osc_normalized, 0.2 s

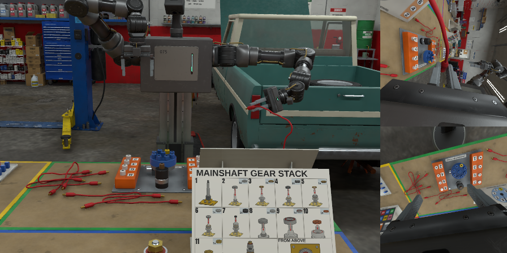R 347 -171 468, 0 0 -100, 0 100 0, 110. L 434 331 341, 21 -93 -29, -16 -33 93, 15. Base. Camera 2073 -21 697, -96 5 -26, 4 100 2

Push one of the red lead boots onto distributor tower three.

[0.000, 0.000, 0.000, 0.000, 0.000, 0.000, -1.00, -0.183, -0.249, -0.156, 0.137, -0.353, -0.106, 0.99, 0.000, 0.000, 0.000]
